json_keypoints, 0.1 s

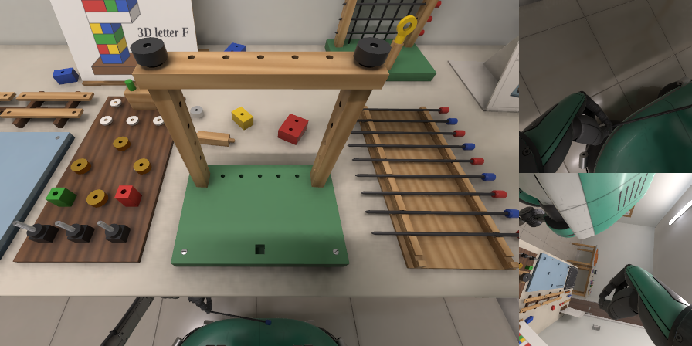R 423 18 1231, 42 75 -51, -83 55 13, 0, tips 15 40 123, 17 52 125, 6 44 68, -10 41 60, -21 40 55. L 260 162 267, -69 -38 -62, -70 13 70, 0, tips 15 -42 123, 17 -50 124, 7 -44 66, -10 -40 58, -21 -40 53. Base. Head 0 35. Camera 243 0 1081, 54 0 -84, 0 -100 0
{"right": {"points": [372.7, -72.8, 1292.5, 431.0, 12.1, 1230.1, 414.5, 23.0, 1232.8], "thumb": [14.9, 40.4, 123.3], "index": [17.2, 52.0, 125.2], "middle": [6.1, 43.7, 68.0], "ring": [-9.6, 40.8, 60.1], "little": [-21.3, 40.0, 54.7]}, "left": {"points": [342.8, 206.8, 341.1, 252.7, 163.1, 274.4, 266.6, 160.4, 260.3], "thumb": [15.1, -42.1, 123.4], "index": [17.1, -49.8, 123.6], "middle": [6.6, -44.1, 65.6], "ring": [-9.5, -40.3, 58.3], "little": [-21.2, -40.0, 53.0]}, "base": [0.0, 0.0, 0.000], "head": [0.000, 0.618]}

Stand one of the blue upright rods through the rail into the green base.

{"right": {"points": [372.8, -72.8, 1292.2, 431.1, 12.1, 1229.8, 414.6, 23.1, 1232.5], "thumb": [15.6, 42.8, 122.1], "index": [18.0, 49.0, 124.1], "middle": [6.0, 43.7, 68.7], "ring": [-9.7, 41.0, 59.8], "little": [-21.0, 39.2, 55.3]}, "left": {"points": [342.4, 206.9, 344.0, 252.1, 163.2, 277.4, 266.1, 160.5, 263.2], "thumb": [16.7, -52.6, 119.8], "index": [18.5, -42.0, 120.2], "middle": [6.6, -44.1, 63.5], "ring": [-10.1, -41.2, 57.1], "little": [-21.0, -40.4, 52.3]}, "base": [-0.1, 0.0, 0.000]}
